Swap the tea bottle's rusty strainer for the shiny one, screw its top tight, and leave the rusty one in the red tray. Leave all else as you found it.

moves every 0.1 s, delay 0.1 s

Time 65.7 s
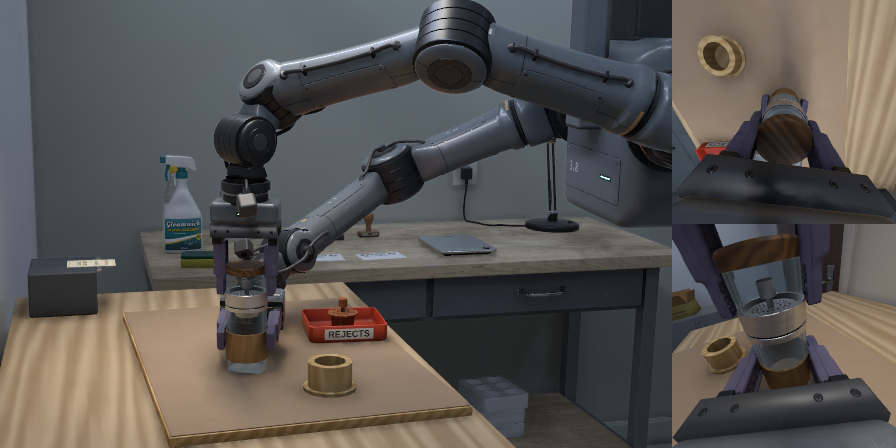C510 R468601595498518402400500502060e526555710 L468584599500600501402500518060e536496570

L499499499500554501500e500498501
L499499499500555501500e499501500
L499499499500555501500e499502499
L499499499500554501500
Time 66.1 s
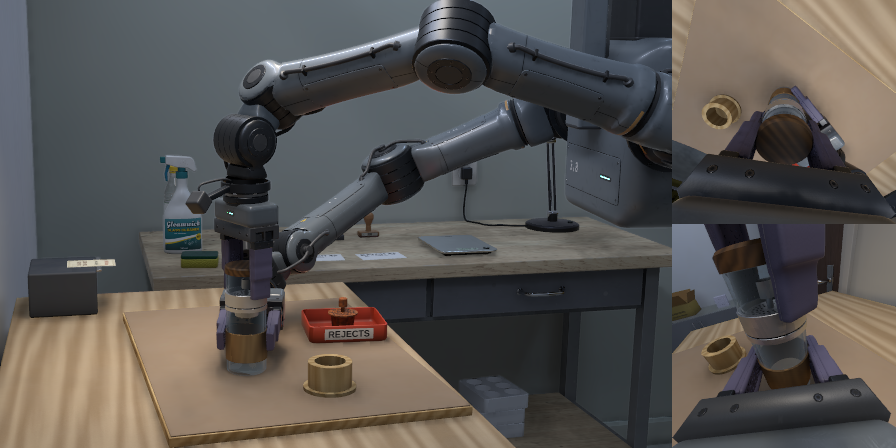C510 R468601595498518402400500502060e526555710 L468584599500600500448500585060e536496570

L499499499500554501500e501497499
L499499500500555501500e500500499
L499498500500552501500e499501501
L499498500500546501500
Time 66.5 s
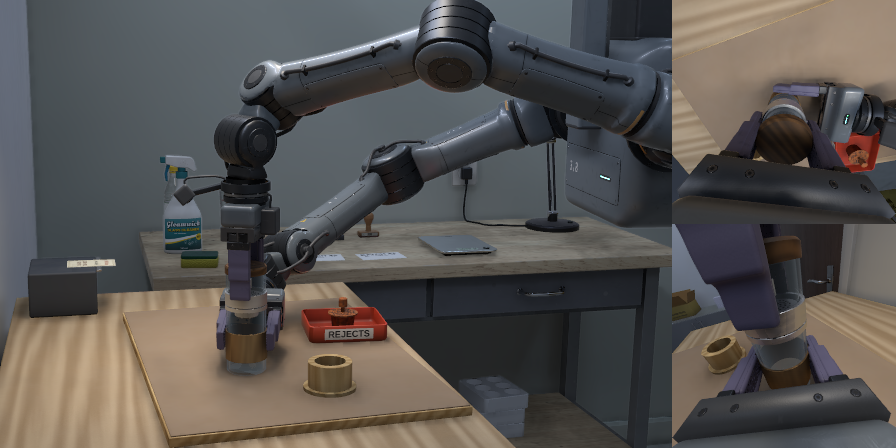C510 R468601595498517402400500502060e526555710 L468584599500600500527500596060e536495571

L499498500500540500500e500500501
L499498500500534500500
L499498500500529501500e500499499
L499498500500525501500
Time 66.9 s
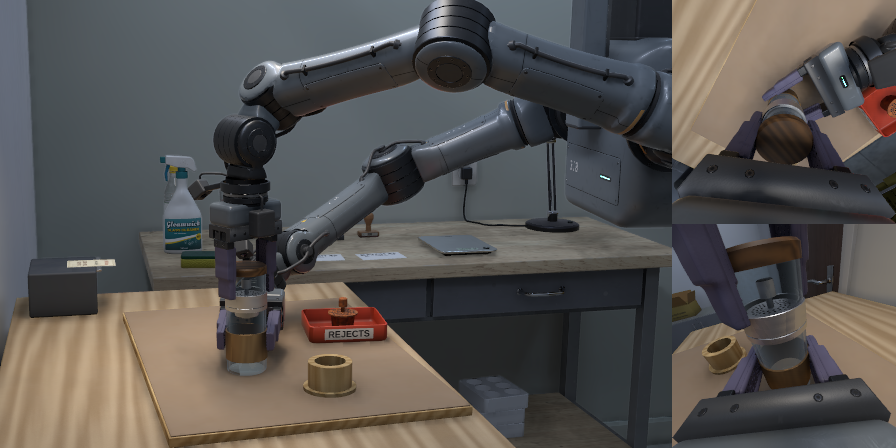C510 R468601595498517402400500502060e526556710 L468584599500600500575500566060e536495571

L499498500500522500500e500501499
L499498500500521500500
L499498501501521500500
L499498501500521500500e501501498
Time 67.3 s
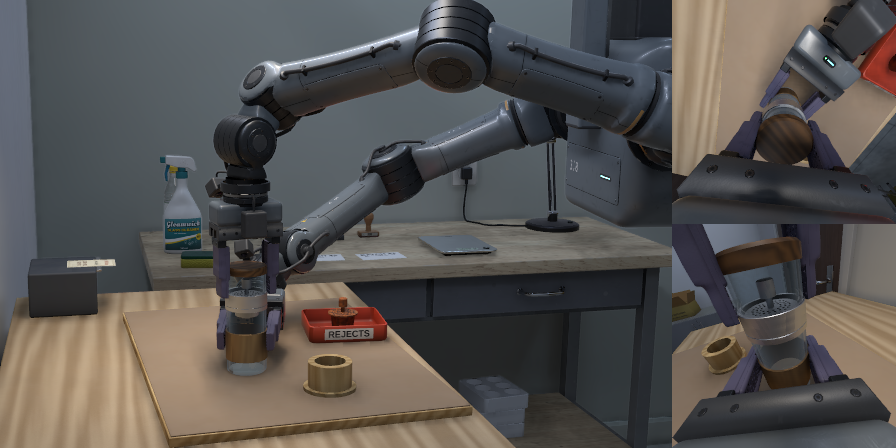C510 R468601595497517402400500503060e526555710 L468584599500600500593500537060e536495571

L499498501500521501500
L499498501501522500500
L500498500501522500500e500499499
L501498500500523500500
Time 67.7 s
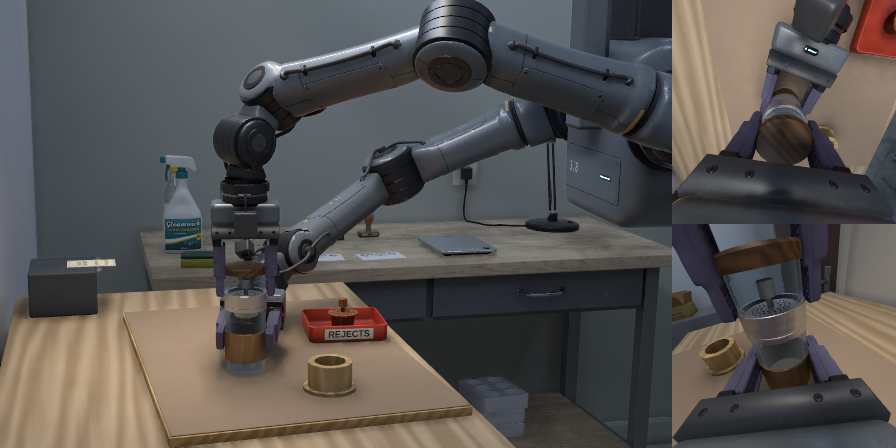C510 R467600594495517402400500505060e526556710 L467584599500600500600500508061e536495571

R500500500500498500500 L500500500500495500500e500498502
L499500500
hold
hold
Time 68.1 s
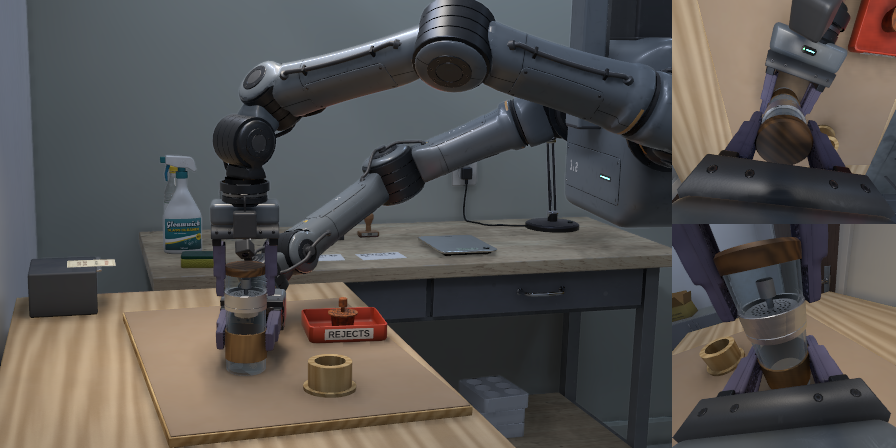C510 R468601595495517402400500505060e526556710 L467584599500600500600500509060e536495571

hold
L499500499500502500500
L499500499500505500500
L500500500499507501500e499503499
L500500500499507501500
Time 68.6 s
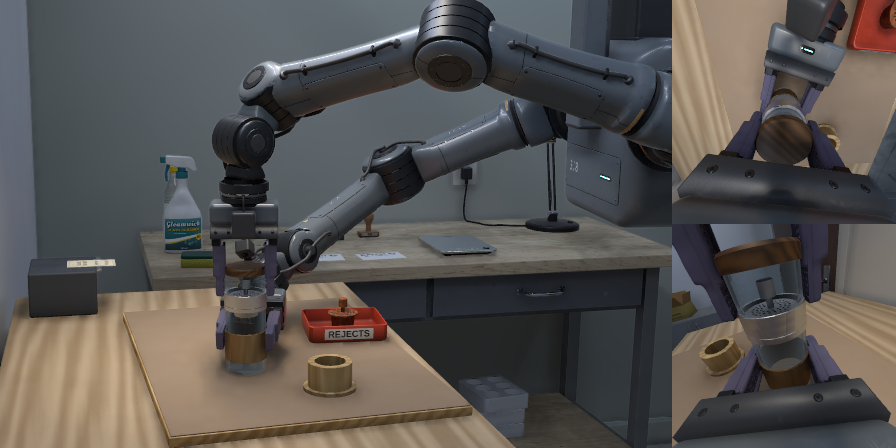C510 R467601595495518402400500505060e526556711 L467584599500600500600500504060e536495571

L499500499500507500500
L499500499500507500500
L500500500500507500500
R501500500500498500500 L500500500500509500500
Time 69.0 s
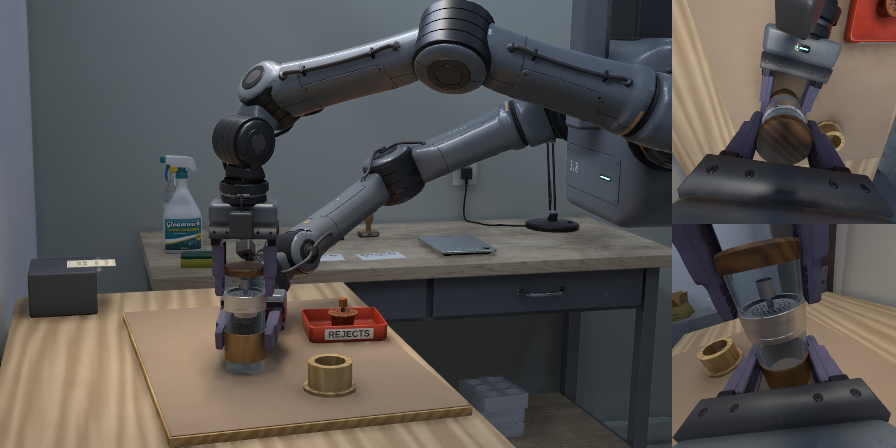C510 R467601594493518402400500507060e527556711 L467584599500600500600500497060e536496571

L500500500500509500500
R500500500500499500500 L500500500500499500500
hold
hold
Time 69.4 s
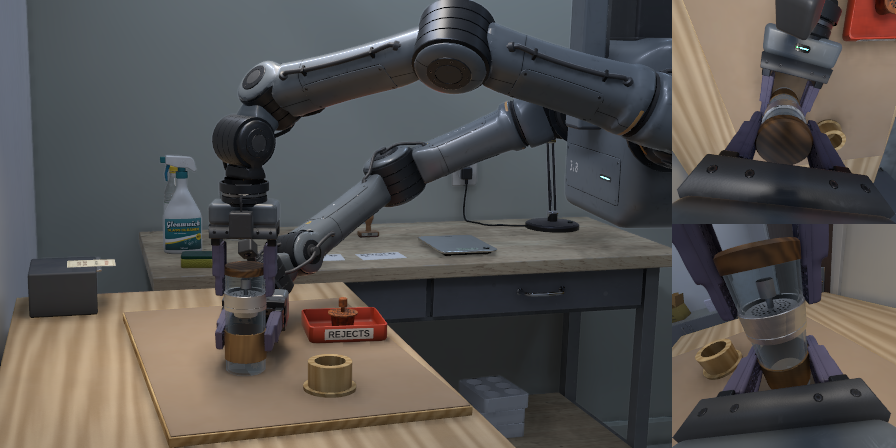C510 R467601594492517402400500509060e527557712 L467584599500600500600500496060e536496571

hold
hold
R500500500500500500534 L500500500500500500534
hold
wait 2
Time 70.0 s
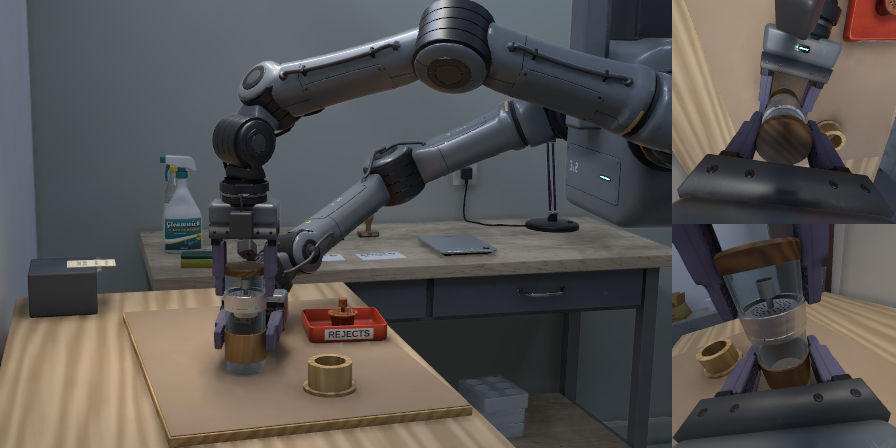C510 R467601594492518402400500508071e527556712 L467584599500600500600500496064e536496571

hold
hold
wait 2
R500499502 L500498500
R500499506500499500500 L500493500500502500500
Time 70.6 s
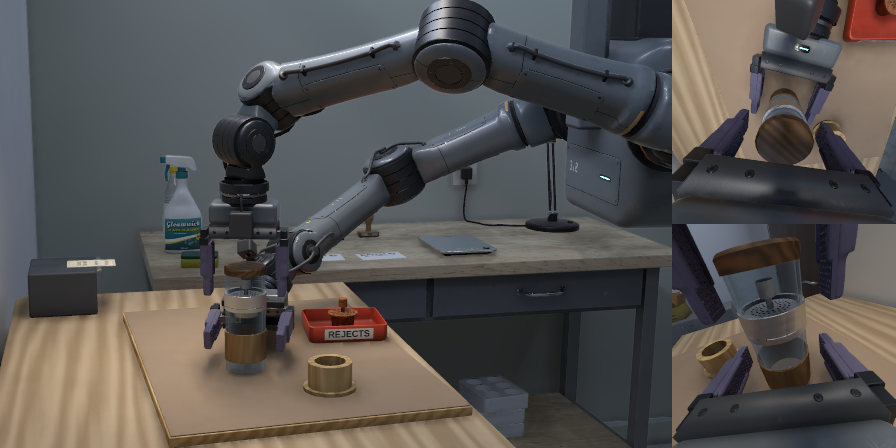C510 R467601594492517402400500508094e527556712 L467584599500600500600500496094e536496571

R500498512500498500500 L500487500500504501500
R501497517500498500500 L500482500500506501500
R501495522501498500500 L501477499500508503500
R501491527503497500500 L504474499501509507500
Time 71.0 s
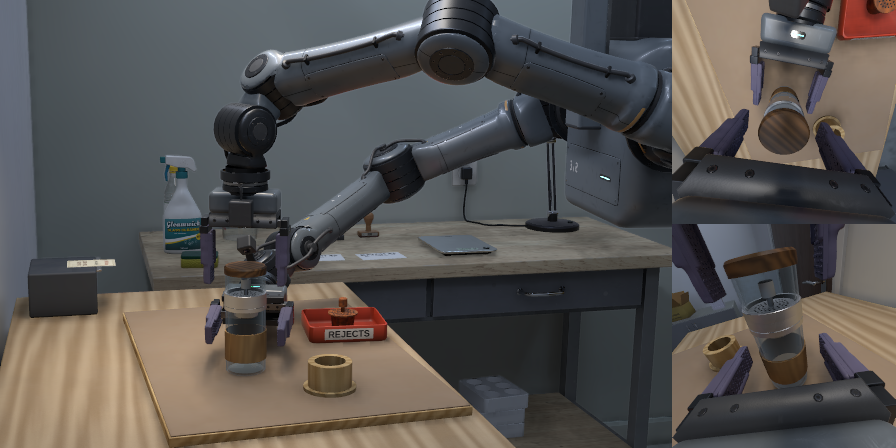C510 R467600599494517402400500506094e527555715 L467579599499600500600501491094e537492571

R501486529507497500500 L506473498501509512500
R502481529511498499500 L509474498501509517500
R501478527513499499500 L511477499502508520500
R501478523514499500500 L511480498502507521500
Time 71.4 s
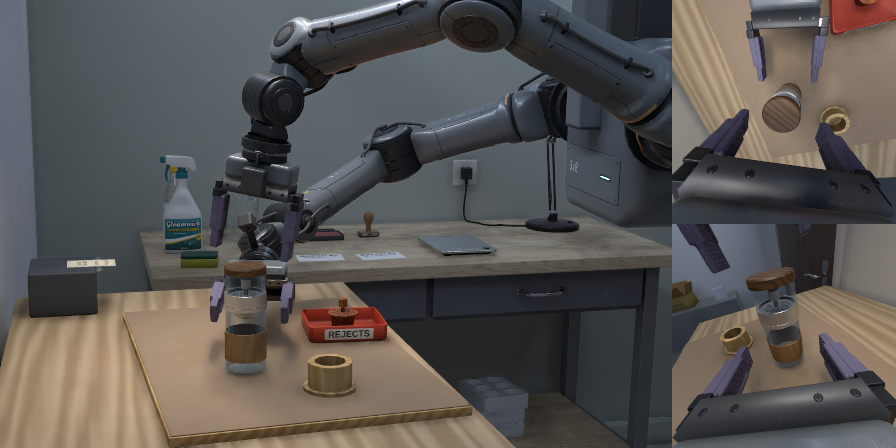C510 R468594612497527404400500503094e527545726 L470567598482598502596518477094e544481556

R501480517513499500500 L511485499501506518500
R501485513510499499500 L508489500501504513500
R500490509507500499500 L505493500501502508500
R500495503503500500500
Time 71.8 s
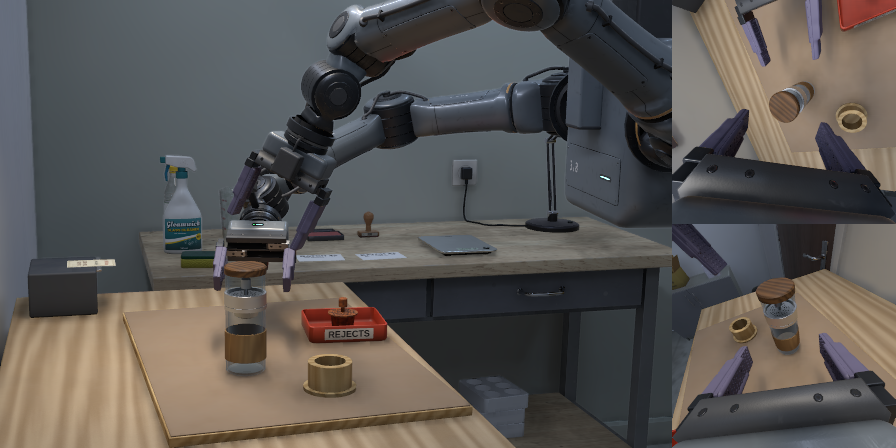C510 R468585620498545410400500502094e526532732 L474560598456590507585544470094e553476541

R500499500 L501500500500501501500
hold
hold
hold
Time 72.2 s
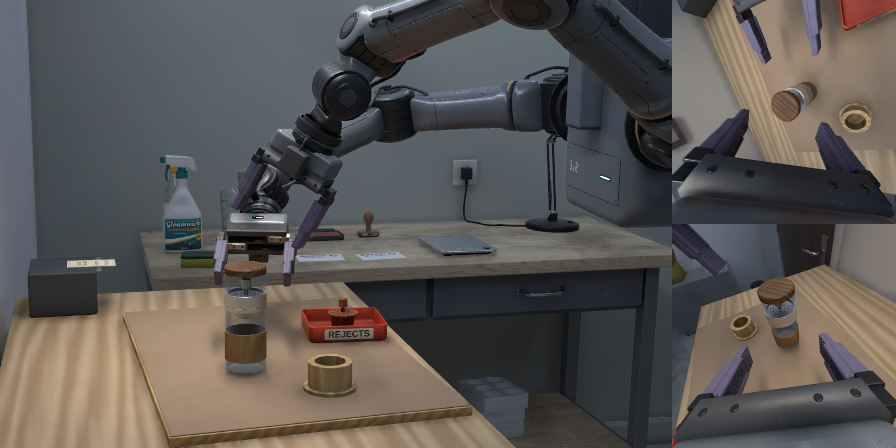C510 R468584621498547412400500502094e526530733 L475560598453588508583547469094e555476539

hold
hold
hold
hold
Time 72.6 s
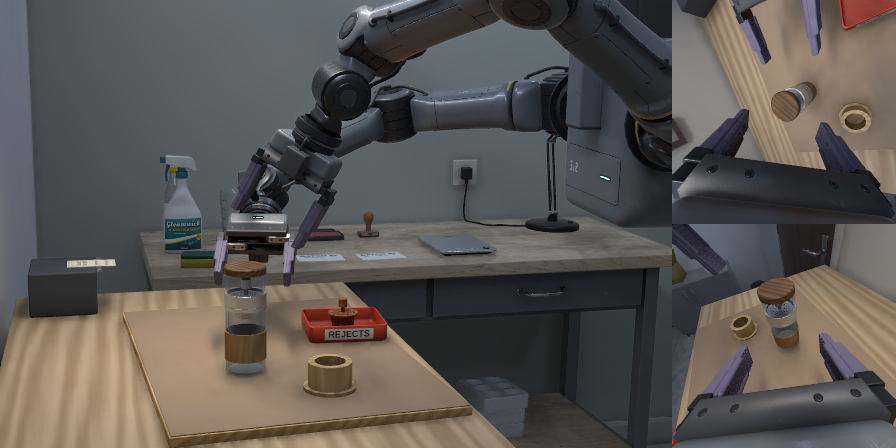C510 R468584621498547412400500502094e526530733 L475560598453588508583547469094e555476539

hold
hold
hold
hold
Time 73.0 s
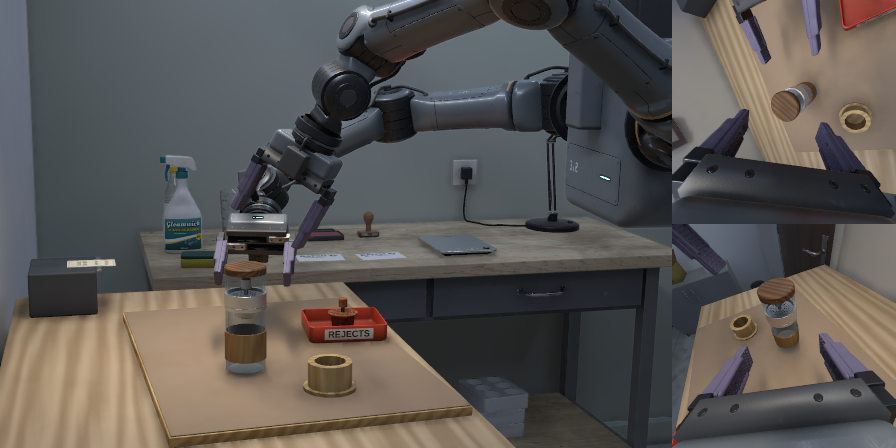C510 R468584621498547412400500502094e526530733 L475560598453588508583547469094e554476539

done
